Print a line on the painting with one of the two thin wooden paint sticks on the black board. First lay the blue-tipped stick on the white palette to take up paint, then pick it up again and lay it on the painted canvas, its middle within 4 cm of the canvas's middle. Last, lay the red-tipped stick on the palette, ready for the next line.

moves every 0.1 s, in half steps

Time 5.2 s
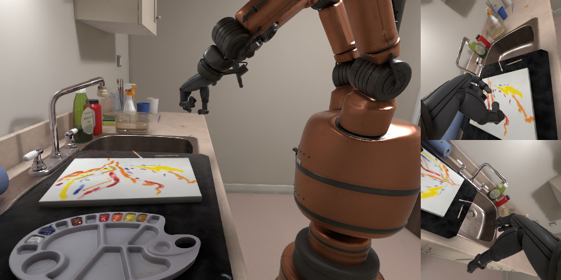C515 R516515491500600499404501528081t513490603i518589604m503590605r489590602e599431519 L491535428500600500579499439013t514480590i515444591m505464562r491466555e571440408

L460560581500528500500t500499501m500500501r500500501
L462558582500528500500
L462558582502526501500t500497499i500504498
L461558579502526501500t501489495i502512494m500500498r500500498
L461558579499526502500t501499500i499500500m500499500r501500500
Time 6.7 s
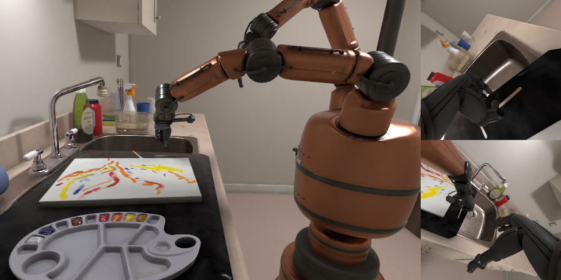C515 R516515491500600499404501528081t513490603i518589604m503590605r489590602e599430519 L464574481500600500530500405010t515476590i514445591m505463562r492466555e535495439

hold
hold
L501502498
L501510498
L501520498
L501532498
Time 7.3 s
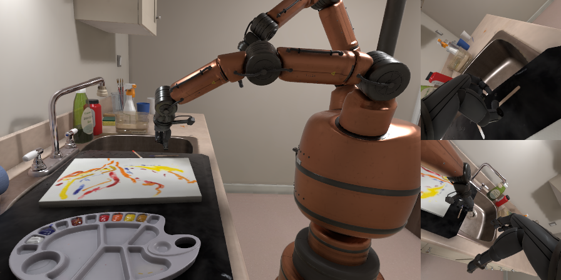C515 R516515491501600499404501528081t513490603i518589604m503590605r489590602e599430519 L464577481500600500529500404010t515476590i514445591m505463562r492466555e535497439

L500540496502502501500
L501534498
L500520500
L502508501
hold
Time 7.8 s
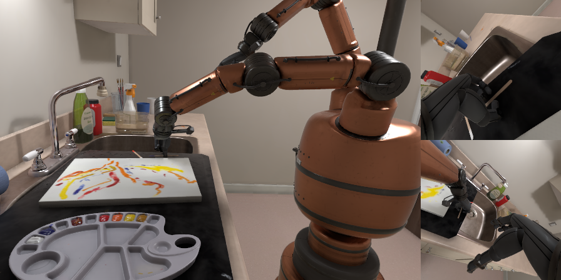C515 R516515491500600499404501528081t513490603i518589604m503590605r489590602e599430519 L464583480500600501528501404010t515476590i515445591m505463562r492466555e535504440

Lt500500501i500500501
hold
L502504501498500499500t500496501i500504501
hold
Lt500496500i500504500
L501504498i500504500
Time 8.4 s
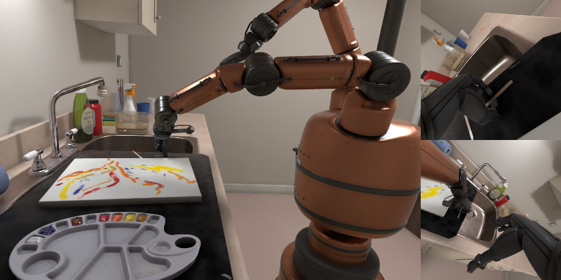C515 R516515491500600499404501528081t513490603i518589604m503590605r489590602e599430519 L464583480500600500529500404005t515473590i515448591m505463562r492466555e535504440

Li500504500
Li500504501
Lt500504501i500504501
Li500504501
Lt500503500i501504500
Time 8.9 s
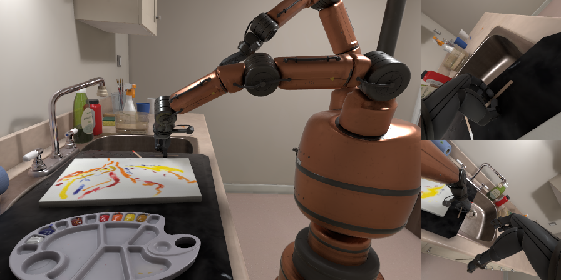C515 R516515491500600499404501528081t513490603i518589604m503590605r489590602e599430519 L464583480500600500529500404002t515473590i516454591m505463562r492466555e535504440

Lt500499500i500500501
Lt500496499i500501499m500500499r500500499
Lt500495499i500502499m500500497r500500497
hold
Lt500497499i500503499m500500497r500500498
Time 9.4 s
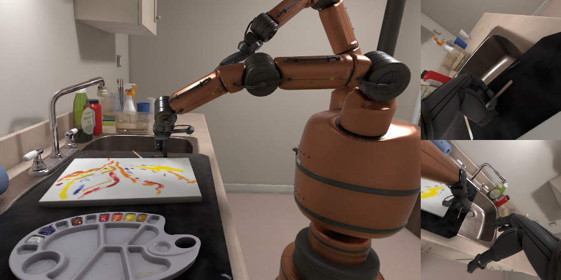C515 R516515491500600499404501528081t513490603i518589604m503590605r489590602e599430519 L464584480500600500529500404000t515471590i516456591m505463560r492466553e535504440

Lm500500497r500500498
Lt501496499r500500498
Lm500500497r500500498
hold
L501498498m500500498r500499498
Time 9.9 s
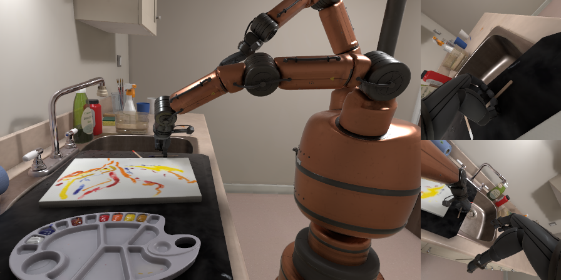C515 R516515491500600499404501528081t513490603i518589604m503590605r489590602e599430519 L464583480500600500528500404000t515471590i516456591m505463555r492466550e535504440

L501490498
L501474498
L502458496500498500500t500496498i501504498r500499499
L501442480500490500500
L500438457500482500500
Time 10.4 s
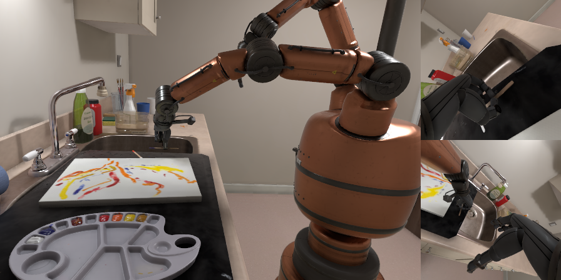C515 R516515491501600499404501528081t513490603i518589604m503590605r489590602e599430519 L464574477500600500533500406000t515471590i516456591m505463555r492464548e535495437

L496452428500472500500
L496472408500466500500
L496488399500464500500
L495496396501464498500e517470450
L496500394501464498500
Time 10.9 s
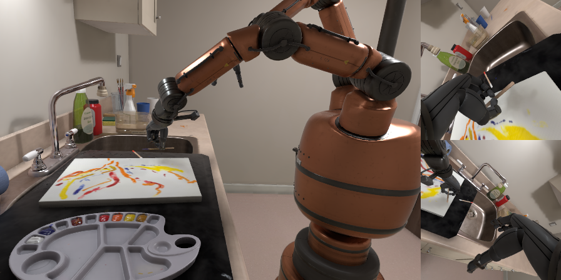C515 R516515491501600499404501528081t513490603i518589604m503590605r489590602e599431519 L463568452500600500561500421000t515471590i516456591m505463555r492464548e539481422

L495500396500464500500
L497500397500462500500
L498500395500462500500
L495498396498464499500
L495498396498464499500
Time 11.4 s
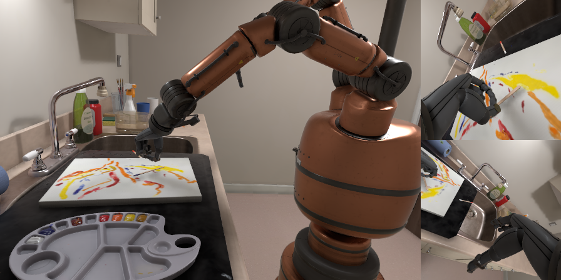C515 R516515491500600499404501528081t513490603i518589604m503590605r489590602e599431519 L463568423501600500584500446000t515468589i517458590m505463554r492464548e544477411

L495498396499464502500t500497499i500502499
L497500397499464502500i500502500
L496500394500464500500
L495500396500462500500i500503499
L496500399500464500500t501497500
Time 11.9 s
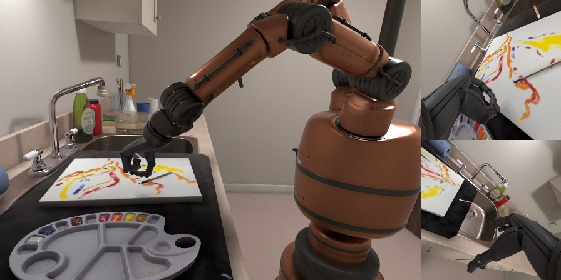C515 R516515491501600499404501528081t513490603i518589604m503590605r489590602e599431519 L462568395500600500598500478000t514468589i516459591m505463554r492464548e547478403

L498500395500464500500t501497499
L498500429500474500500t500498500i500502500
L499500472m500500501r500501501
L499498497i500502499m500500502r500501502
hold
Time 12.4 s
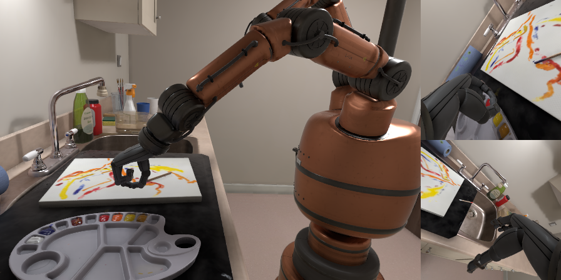C515 R516515491501600499404501528081t513490603i518589604m503590605r489590602e599431519 L462568383500600500600500493000t514468590i516459591m505463556r492465550e547481401

Lt501497499
Lm500500501r500500501
L502500505500502500500t501500500i500498500m500500502r500500502
L503502513500508500500t500505500i499492500m500501503r500501504
L503504524500514500500t500508501i499488500m500502504r500501504
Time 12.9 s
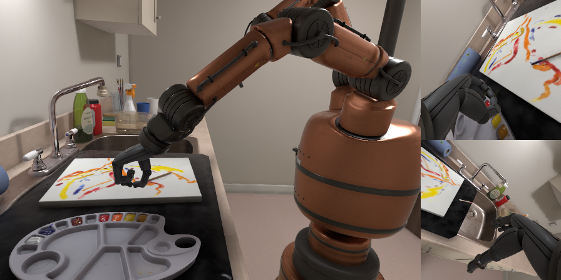C515 R516515491501600499404501528081t513490603i518589604m503590605r489590602e599431519 L462569384500600500600500490000t515469590i516456591m505464558r492466552e547481401

L506506537500520500500t500507500m500501503r500501503
L509504556500528500500m500500502r500500502
L512502573500532500500i499498500m500499502
L514500582500534500500m500499502
L514500586500534500500
